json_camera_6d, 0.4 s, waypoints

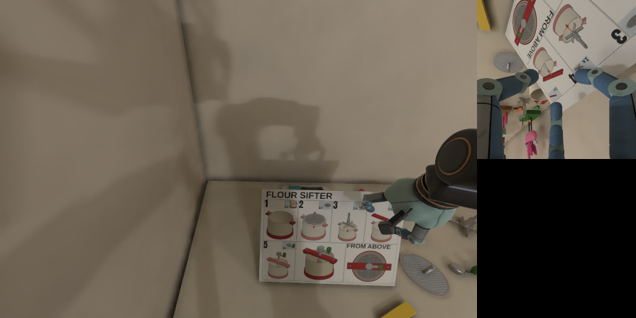R 367 135 402, 24 52 82, -4 -84 54, 53, tips 0 -34 147, 30 17 147, -30 17 146. Base. Camera 628, 0 -80 -59
{"arm": {"position": [0.367, 0.135, 0.402], "rotation": [-0.970, 0.159, 0.182, -0.035, -0.839, 0.543], "gripper": 0.053, "thumb": [0.000, -0.034, 0.147], "index": [0.030, 0.017, 0.147], "middle": [-0.030, 0.017, 0.146]}, "base": [0.000, 0.000, 0.000]}

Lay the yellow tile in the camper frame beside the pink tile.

{"arm": {"position": [0.396, 0.245, 0.398], "rotation": [-0.922, -0.061, 0.383, 0.279, -0.792, 0.543], "gripper": 0.053, "thumb": [0.000, -0.034, 0.147], "index": [0.030, 0.018, 0.147], "middle": [-0.029, 0.017, 0.146]}, "base": [0.000, 0.000, 0.000]}
